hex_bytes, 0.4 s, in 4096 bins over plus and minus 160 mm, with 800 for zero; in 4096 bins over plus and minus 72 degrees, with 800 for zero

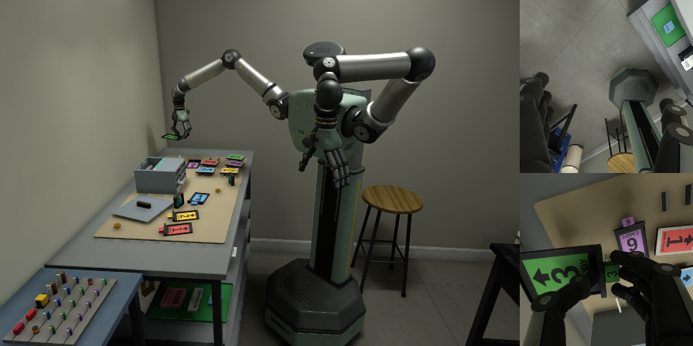R -427 548 1837, 2 100 -1, 97 -2 -24, 21, tips 0 -17 144, 23 13 145, 0 22 147, -23 12 144. L 188 388 927, 0 100 0, -66 0 75, 126, tips 0 76 145, 23 -74 147, 0 -74 147, -23 -74 147. Base. Camera 718, 1 39 92, 100 -2 0

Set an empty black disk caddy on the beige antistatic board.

4B4BE574B7FF80173AF2D8008008008008008008008008008008008007FF7F8802800800800000800800800800800800800800800800800800800800800
